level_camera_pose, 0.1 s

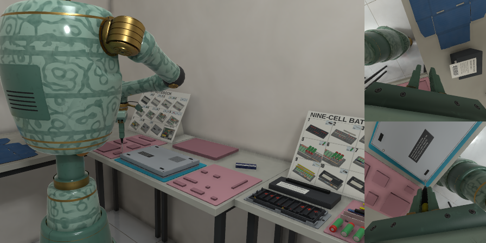R -276 383 1377, 0 100 1, 8 1 -100, 12. L -641 307 1475, 0 100 1, -25 -1 97, 22. Base. Camera 506, 0 22 97, 100 -1 0
R431596594500600501508501400012 L340577619500600501475499597022 B500500500

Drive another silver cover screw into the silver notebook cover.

R432596594500600501508501400000
